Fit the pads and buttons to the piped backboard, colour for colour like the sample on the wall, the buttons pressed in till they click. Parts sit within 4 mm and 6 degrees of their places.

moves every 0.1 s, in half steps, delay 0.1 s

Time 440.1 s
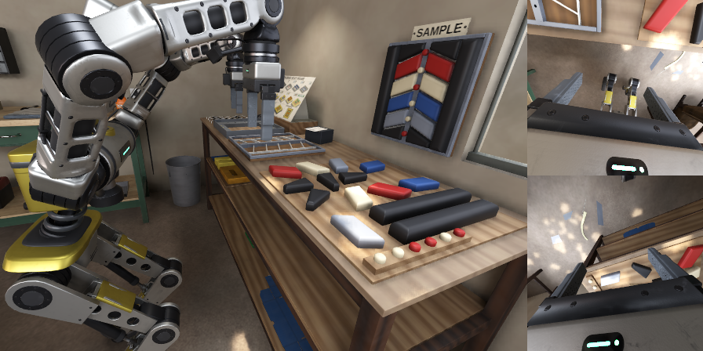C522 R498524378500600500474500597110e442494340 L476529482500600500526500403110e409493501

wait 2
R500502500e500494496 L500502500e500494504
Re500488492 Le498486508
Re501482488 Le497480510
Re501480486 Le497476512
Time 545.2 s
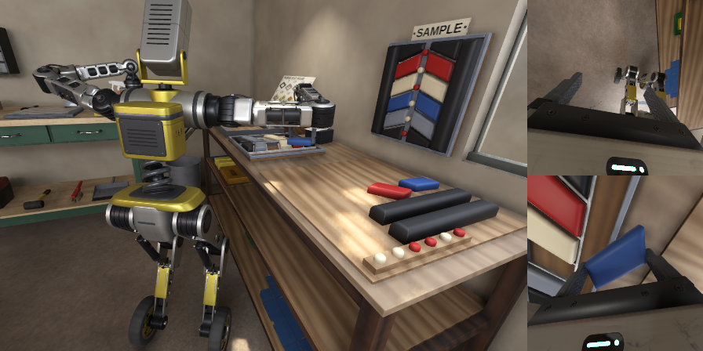C522 R541567528504600497581495441099e548528462 L354550544500600500599500486110e295509504

R423498574498528500500
R425498576500528500500
R427500578500528498500e478514599
R431500580498528498500e470498600
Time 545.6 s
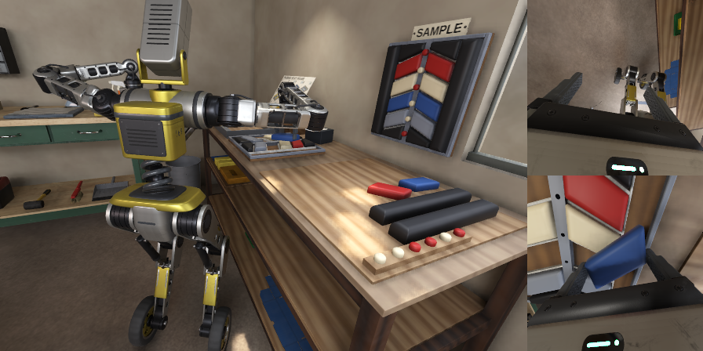C522 R524567545503600496567495426099e545533484 L354550544500600500599500486110e295509504

R433500582500528500500e464482596
R433500584500526500500e461468588
R439500580500526500500e457466582
R447502575500524500500e454476571 Le502498500
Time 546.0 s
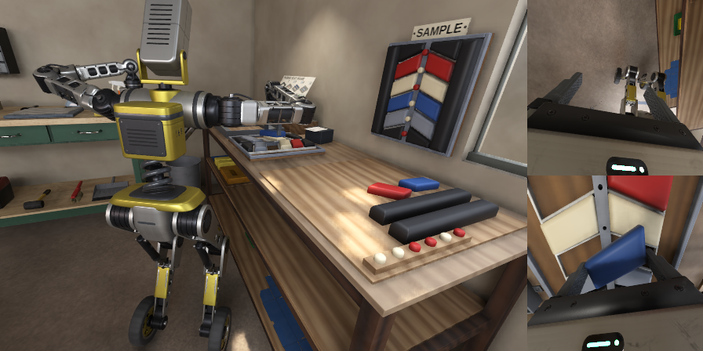C522 R508567565503600493548492412099e536527504 L354550544500600500599500486110e295509504

R458510560502518500500e461490554
R474518538502510500500
R487520521500506500500
R496516508
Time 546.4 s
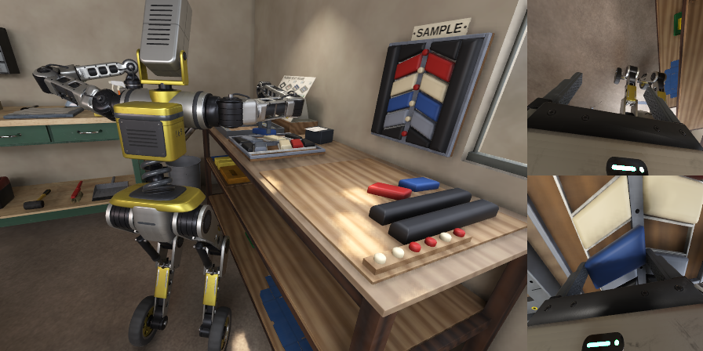C522 R502570574503600493539492408099e529527513 L354550544500600500599500486110e295509504

hold
R502502498
hold
hold
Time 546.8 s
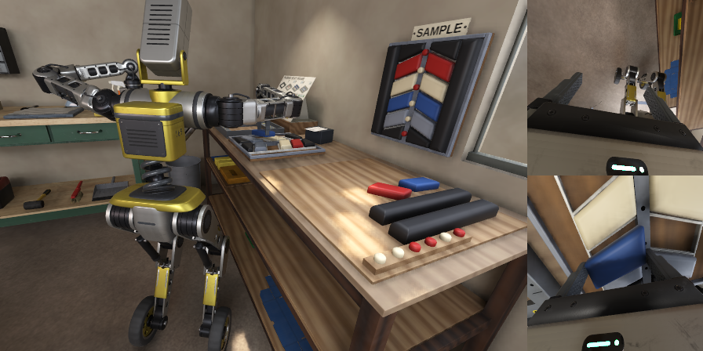C522 R502571574503600493539492408099e529527513 L354550544500600500599500486110e295509504

hold
R502512500
R502522498
R502530498500502498500
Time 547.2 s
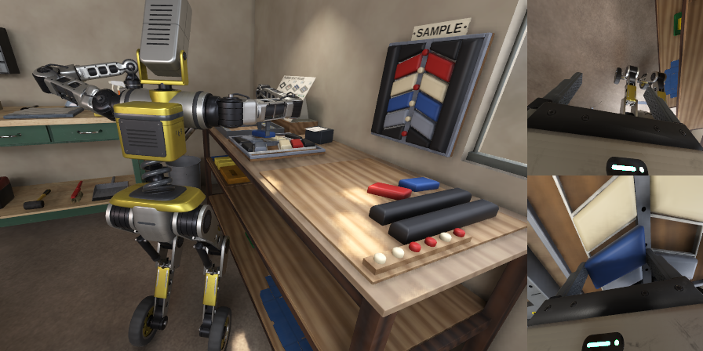C522 R502573574502600493539492408099e530528513 L354550544500600500599500486110e295509504

R500530500
R500524500
R500516500
R500510500
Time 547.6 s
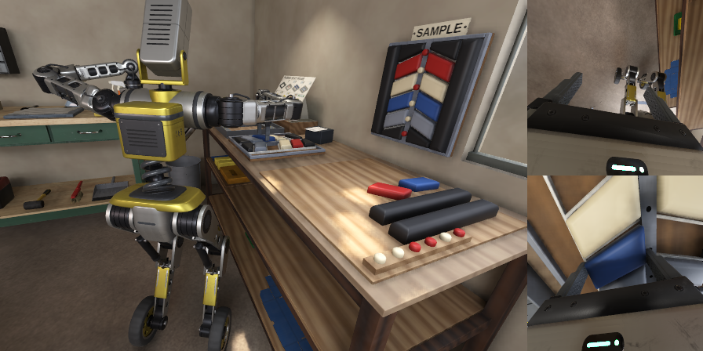C522 R502579574503600493538492408099e530530512 L354550544500600500599500486110e295509504

R500506500
hold
hold
R500500500500500500511
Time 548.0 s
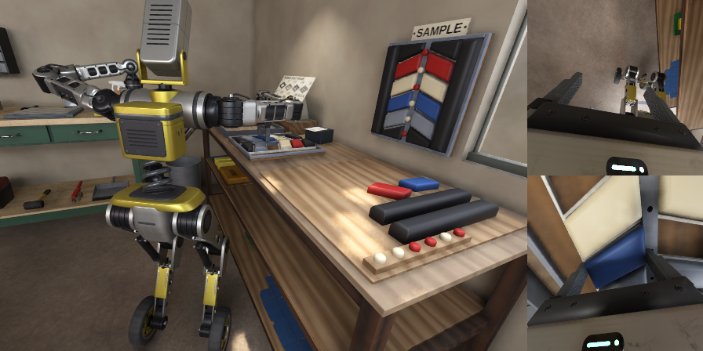C522 R502579574503600493538493408099e530530512 L354550544500600500599500486110e295509504

hold
R500498500
R500492500
R500474498
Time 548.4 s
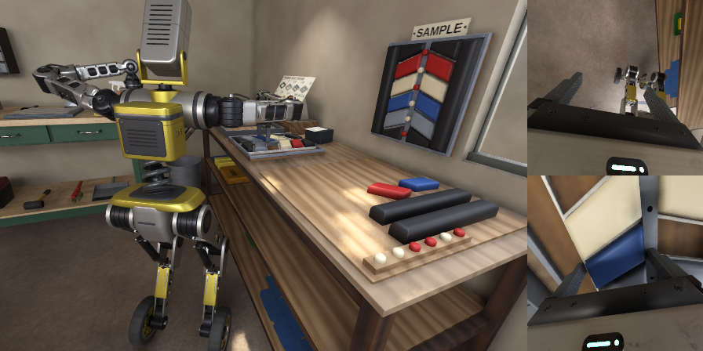C522 R502578574503600493538493408110e530530512 L354550544500600500599500486110e295509504

R504456492
R524456465500498500500
R544466439500496500500
R557482421502496502500
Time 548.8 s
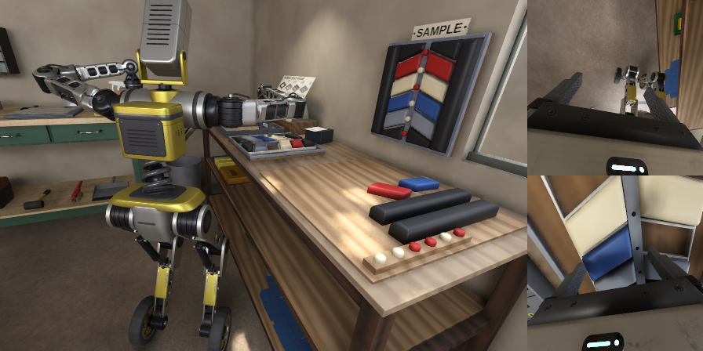C522 R508569565503600494540493408110e535527506 L354550544500600500599500486110e295509504

R561494414502494502500
R564500410
R564500410500496500500
R564502410500494500500
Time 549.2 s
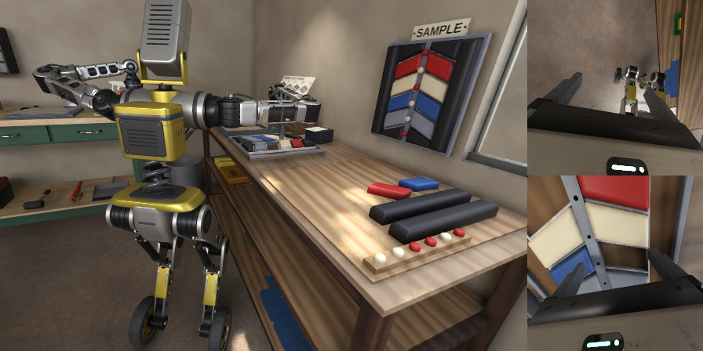C522 R522569545503600496543495410110e545528484 L354550544500600500599500486110e295509504

R564502410500494500500
R564500410500496502500
R564500410500496502500
R564502410500494500500
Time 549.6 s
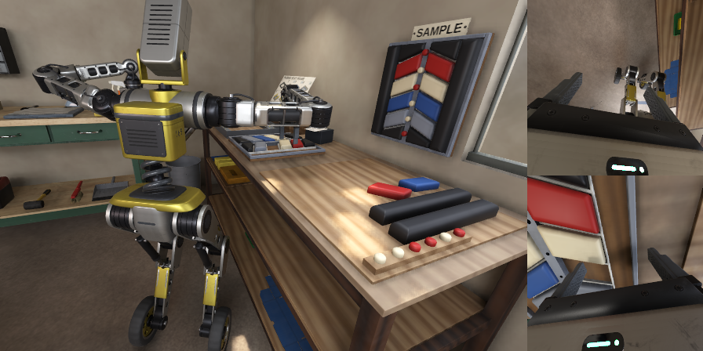C522 R534569528502600496546496411110e548527460 L354550544500600500599500486110e295509504

R564502410
R563500412500496500500
R563500412500494500500e475498410
R564502410500494500500e469502414
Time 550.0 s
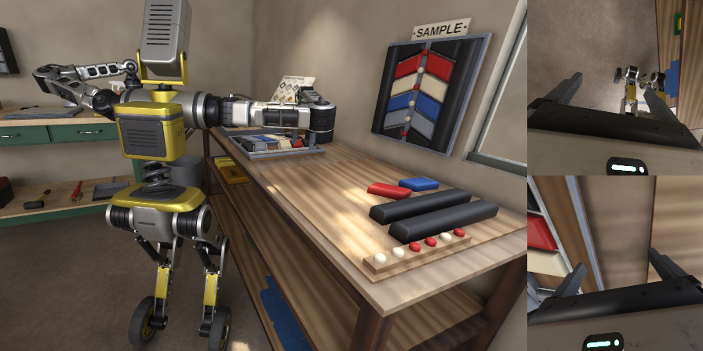C522 R548570508502600497550496413110e543525439 L354550544500600500599500486110e295509504

R564502410500496502500e467502422
R564500410500496500500e466502434
R563500412500496500500
R564502410500496500500
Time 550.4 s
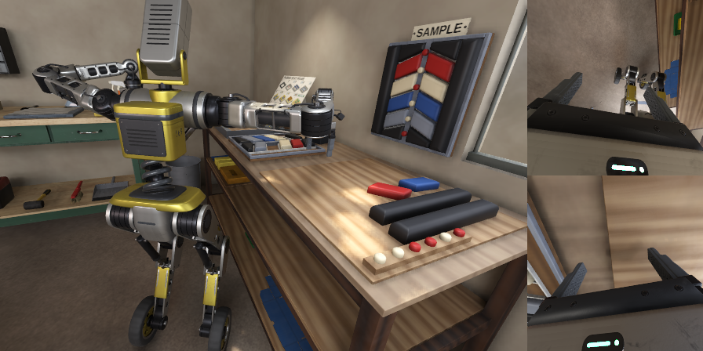C522 R564570486501600498553497415110e536526423 L354550544500600500599500486110e295509504

R564502410500494500500
R564500410500494500500e472504462
R564500410500496500500e478508473
R563502412502496500500
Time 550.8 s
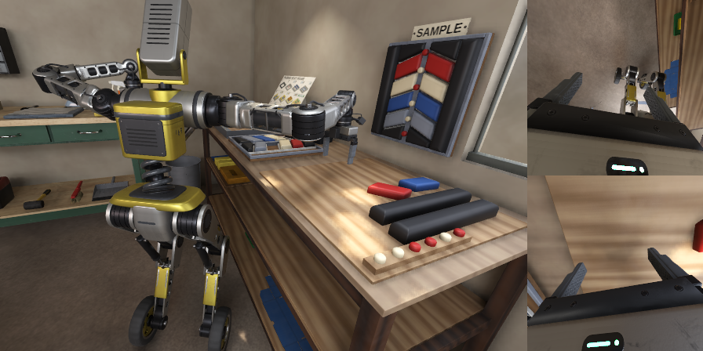C522 R576570469501600499556498417110e530526415 L354550544500600500599500486110e295509504

R563502412500494500500
R564500410500494500500
R564500410500496500500
R564500410500496500500e504500506
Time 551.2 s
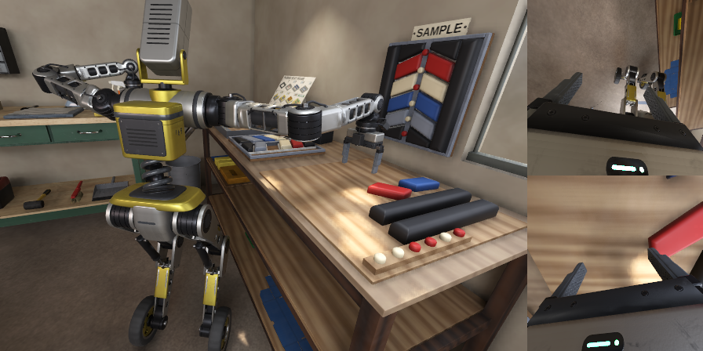C522 R590570449500600500559500419110e528525413 L354550544500600500599500486110e295509504

R563500414500494500500
R557504423
R548506435500496498500
R533514458
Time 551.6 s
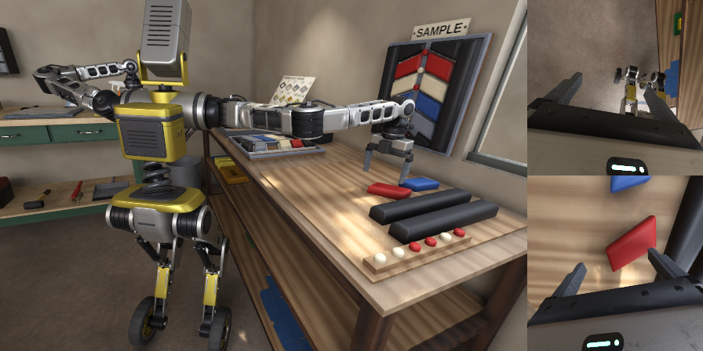C522 R602571431500600501561501421110e531525417 L354550544500600500599500486110e295510504

R517518479
R508514494
hold
R500502502
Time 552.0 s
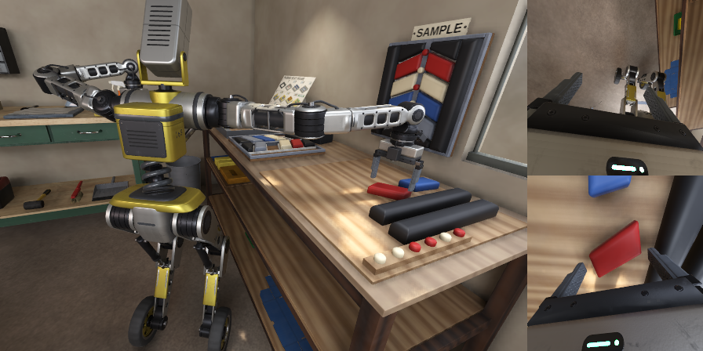C522 R604574429500600500562500421110e533525419 L354550544500600500599500486110e295510504

hold
hold
hold
R502514502500498500500
R504526502
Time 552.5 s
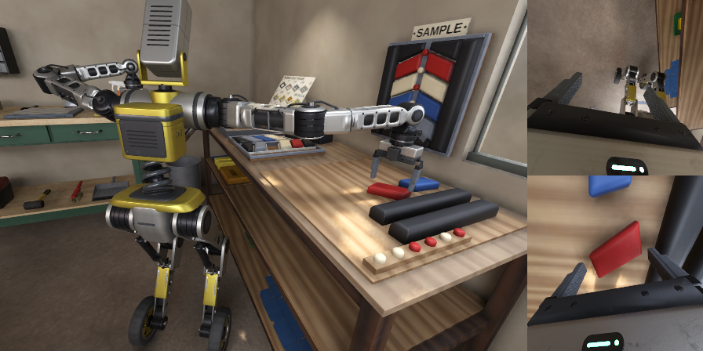C522 R604574429500600500562500421110e533526419 L354550544500600500599500486110e295510504

R504530502500498500500
R500528502
R500520500
R500512498
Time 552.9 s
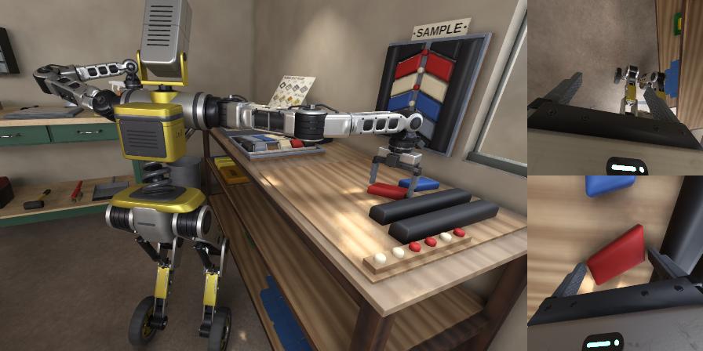C522 R604581430500600500563500422110e533528419 L354550544500600500599500486110e295510504

hold
hold
hold
R500500500500500500460
R500500500500500500460
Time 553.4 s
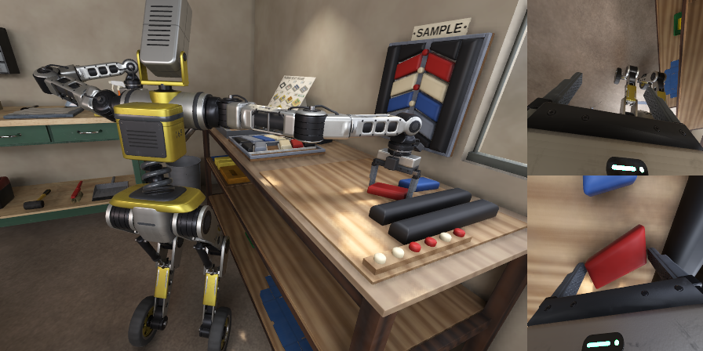C522 R604581430500600500563500422110e533528419 L354550544500600500599500486110e295510504

R500500500500500500460
R500500500500500500490
R500488500500500500490
R500466500500500500490
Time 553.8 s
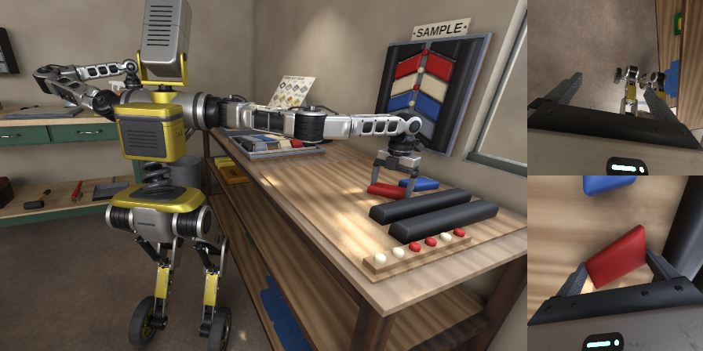C522 R604581430500600500563500422099e533527419 L354550544500600500599500486110e295510504

R493448514e498486498
R484440535500502500500e498486496
R474450561500504500500
R463472582500504500500
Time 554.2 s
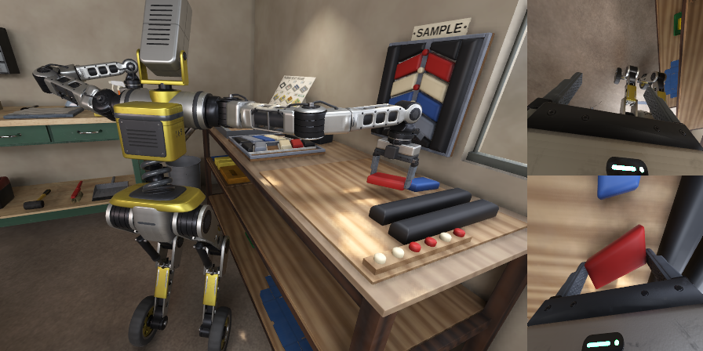C522 R602570435501600500562500421099e532524418 L354550544500600500599500486110e295509504

R456490596500504500500
R454496599500504500500
R454498599500506500500e509508511
R456500602500506500500e515510519
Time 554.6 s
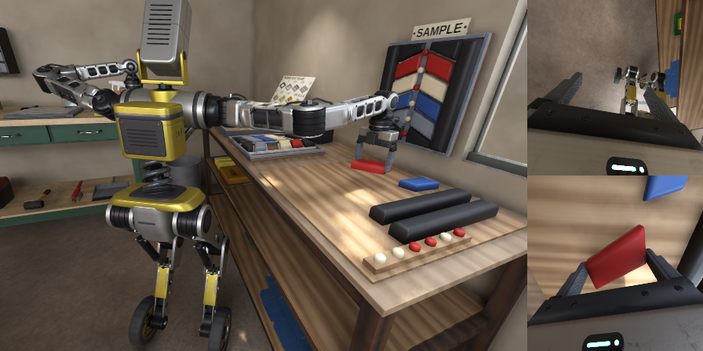C522 R591568458502600499559498419099e532524418 L354550544500600500599500486110e295509504

R456500602498504500500e520502527
R454500599498504500500e522502531
R454498599500506500500
R456500600500506500500
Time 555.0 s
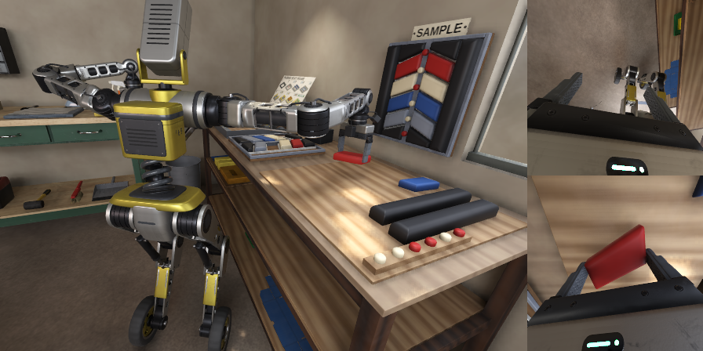C522 R583568477502600498556497417099e537525425 L354550544500600500599500486110e295509504

R456500600500504500500
R454498599500504500500
R454498599500506500500
R456500600500506500500
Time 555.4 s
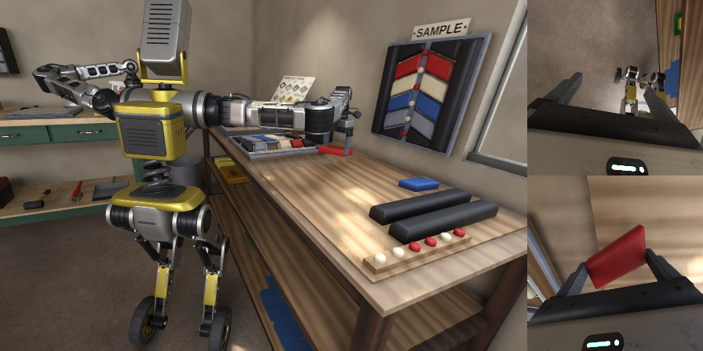C522 R573567498502600497553496415099e543524437 L354550544500600500599500486110e295509504

R456500600498504500500
R456498598498504500500
R456498600500506500500
R454500599500506500500
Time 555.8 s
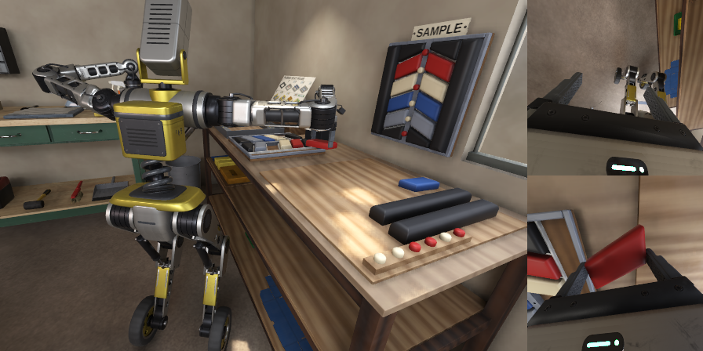C522 R562567523502600496549495413099e547526456 L354550544500600500599500486110e295509504

R454500599500504500500
R456498600500504498500
R456498598500504498500
R454500597500506500500e482498597 Le500502500
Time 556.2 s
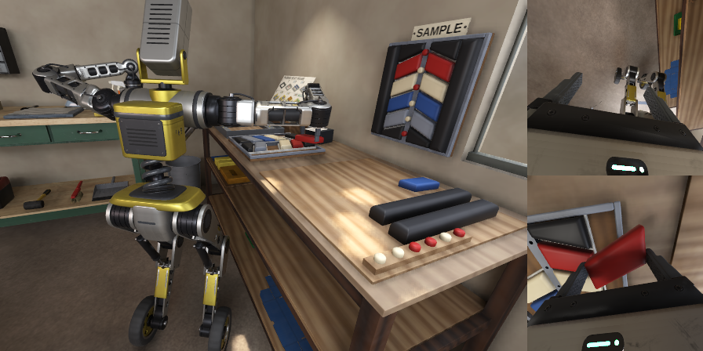C522 R554567542503600495546495411099e547528477 L354550544500600500599500486110e295509504

R456500600500506500500
R456496600500504498500
R454498599500504498500
R454500599500506498500
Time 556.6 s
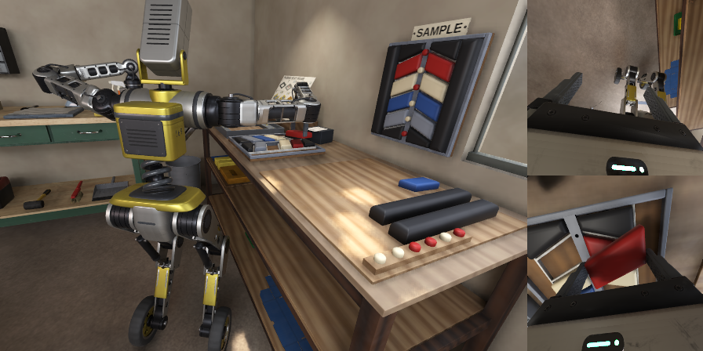C522 R542567566503600494542494409099e539527499 L354550544500600500599500486110e295509504

R458502594
R463504584500504500500
R472510566
R481518543500502498500
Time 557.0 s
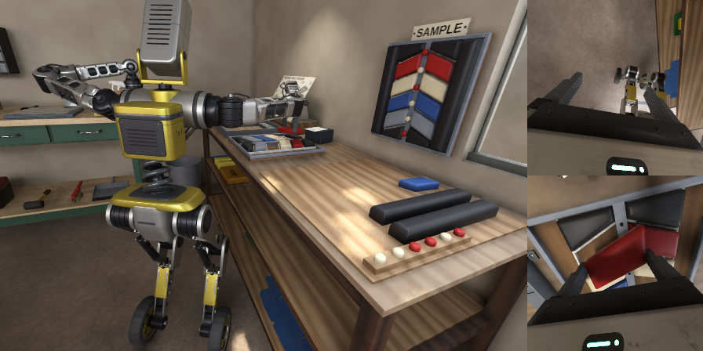C522 R535567583502600493539493408099e525525517 L354550544500600500599500486110e295509504

R493518522
R498512508
R500506502
hold
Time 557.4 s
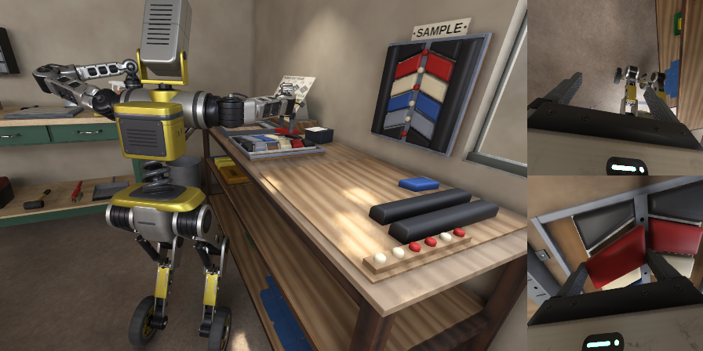C522 R533570587503600493539493408099e522526520 L354550544500600500599500486110e295509504

R502502498
hold
hold
hold
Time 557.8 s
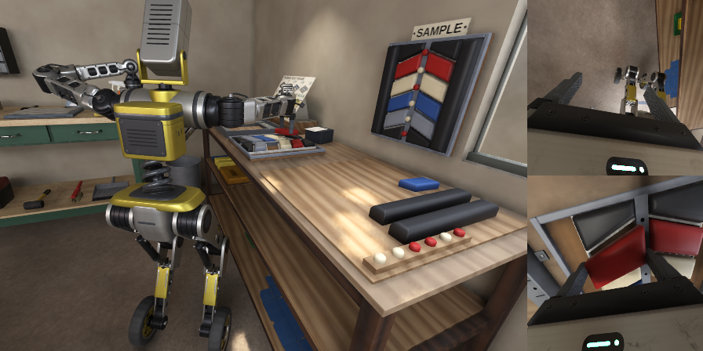C522 R533571587503600493539493408099e523526520 L354550544500600500599500486110e295509504

R500512500
R500524500
R500530500
R500528500
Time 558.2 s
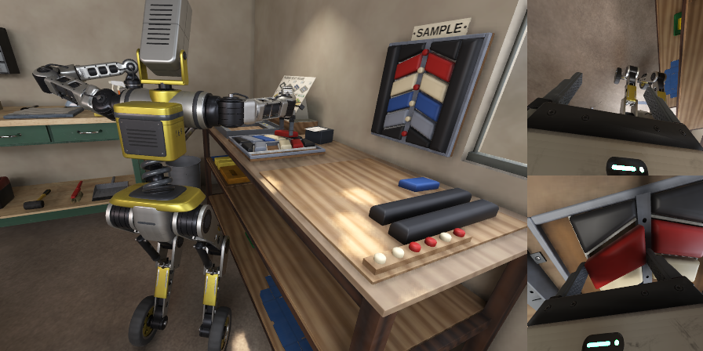C522 R533576587503600493539493408099e523528519 L354550544500600500599500486110e295509504

R500524500
R500518500
hold
R500504500
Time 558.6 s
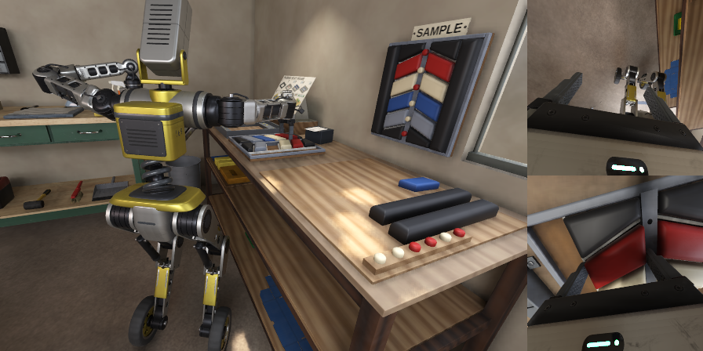C522 R533579587503600493539493408099e523530519 L354550544500600500599500486110e295509504

hold
hold
hold
R498500500500500500511
R498498500
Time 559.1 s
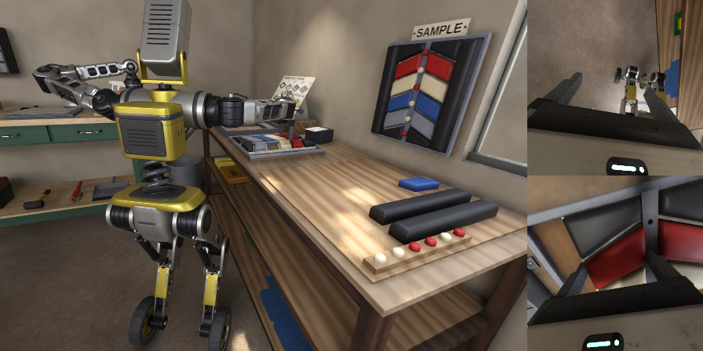C522 R533579587503600493539493408110e523530519 L354550544500600500599500486110e295509504

R500496500
R502492500
R500476500
R502456498
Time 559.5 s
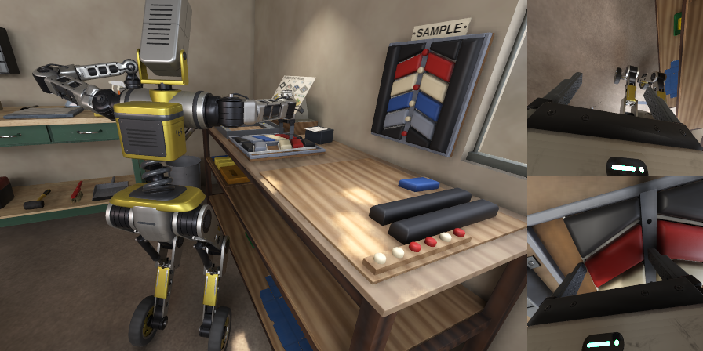C522 R533577587503600493539492408110e523529519 L354550544500600500599500486110e295509504

R513442487500492502500
R528440472498482504500
R543454456498472506500
R549474449498466508500
